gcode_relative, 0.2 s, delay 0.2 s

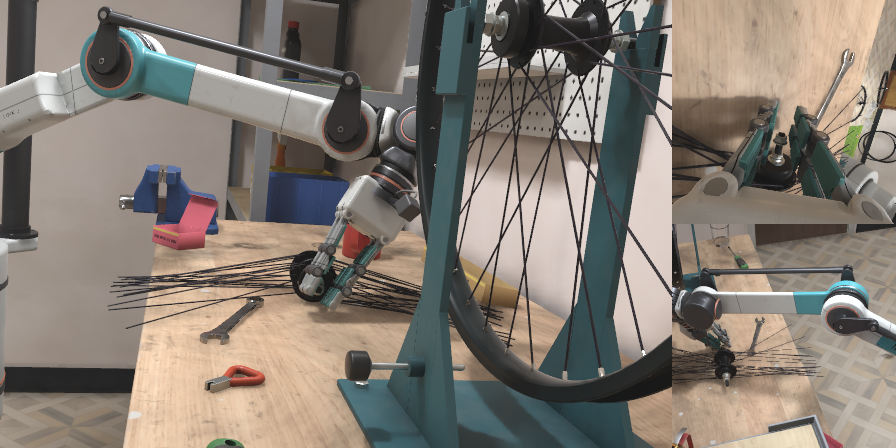R 797 126 41, -24 -47 -85, -67 -55 50, 23. Camera 1303 -673 275, -52 84 -15, 84 54 10

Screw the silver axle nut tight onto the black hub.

G91 G1 X-0.8 Y-1.3 Z-0.7 A8.3 B-9.7 C-0.7 S23.2
